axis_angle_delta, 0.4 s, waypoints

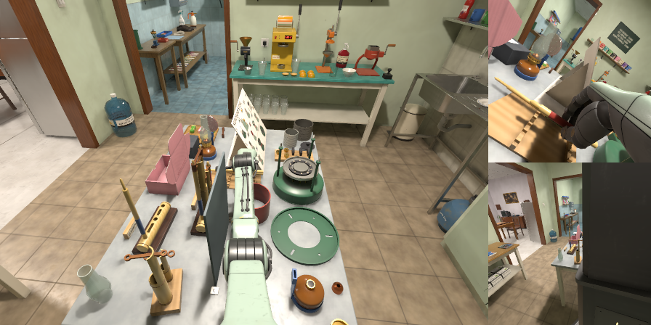R 931 141 75, 31 1 -95, 95 5 31, 9, tips 19 41 148, 31 69 150, 9 70 150, -13 51 68. Base. Head 9 38. Camera 116 13 758, 78 12 -61, 15 -99 0

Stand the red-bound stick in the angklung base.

position: -0.8 -0.8 1.3; rotation: 0.97 -0.09 -0.24 2.1; gripper: 0.0; thumb: 0.2 2.3 -0.9; index: -0.2 -1.3 -0.5; middle: -0.1 -1.2 -0.6; ring: 0.0 0.1 0.0
base: 0.0 0.0 0.0
